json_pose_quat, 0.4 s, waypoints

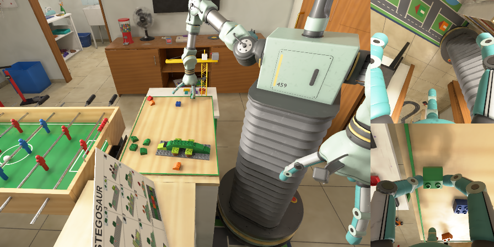R -90 -582 46, 0 0 -100, 100 -2 0, 92, tips 0 -24 146, 21 14 147, -98 57 126. L 529 137 340, 0 0 -100, 0 -100 0, 142, tips 0 82 147, 71 -41 147, -71 -41 147. Base. Camera 862 31 708, -64 -45 -62, -54 84 -5
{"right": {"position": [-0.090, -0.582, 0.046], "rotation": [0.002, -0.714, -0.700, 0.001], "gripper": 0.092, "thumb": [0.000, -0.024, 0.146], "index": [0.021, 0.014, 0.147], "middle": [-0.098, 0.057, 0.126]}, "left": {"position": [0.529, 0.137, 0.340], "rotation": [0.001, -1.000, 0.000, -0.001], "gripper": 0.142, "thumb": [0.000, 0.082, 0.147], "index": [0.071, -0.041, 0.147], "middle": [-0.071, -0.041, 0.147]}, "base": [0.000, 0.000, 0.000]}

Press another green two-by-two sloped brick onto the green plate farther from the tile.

{"right": {"position": [-0.091, -0.582, 0.068], "rotation": [0.002, -0.714, -0.700, 0.000], "gripper": 0.077, "thumb": [0.000, -0.019, 0.144], "index": [0.016, 0.006, 0.144], "middle": [-0.097, 0.057, 0.127]}}
